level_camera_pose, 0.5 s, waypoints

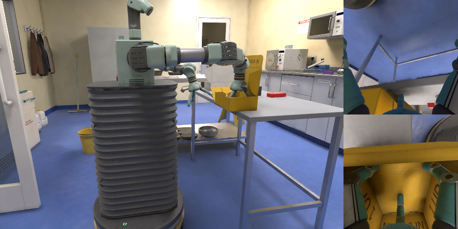R 379 254 1180, -1 100 0, -89 -1 45, 105, tips 0 -61 146, 52 30 146, -53 30 146. L 189 285 1431, 28 95 -10, -25 17 95, 142, tips 0 109 127, 95 -55 129, -94 -54 131. Base. Camera 1071, 0 25 97, 100 1 0
R595564545499600500411499545105t500500500i500500500m500500500 L547571608528595490475517595142t500500500i500500500m500500500 B500500500

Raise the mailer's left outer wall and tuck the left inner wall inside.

R594566545497600500410497544105t500501501i500500501m500499501 L549551605523597490489512599142m496497496
